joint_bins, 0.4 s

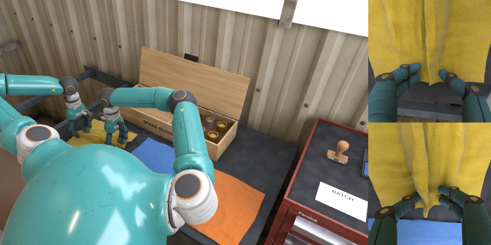R joints 132 8 -88 76 102 -79 101, 396 198 17, 2 0 -100, 99 -12 2, 31, tips 0 -25 145, 12 23 147, -12 24 146. L joints 111 109 -92 124 -83 73 -147, 403 387 17, 1 0 -100, -99 10 -1, 32, tips 0 25 146, 12 -24 147, -12 -25 147. Torso joints 355. Base. Camera -280 -339 789, 74 27 -62, 36 -93 2

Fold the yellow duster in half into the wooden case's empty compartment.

128 128 128 128 128 128 128 41 128 132 128 128 124 128 128 131 128 128 128 128 128 128 128 128 50 128 131 127 128 132 128 128 130 128 128 128 128 128
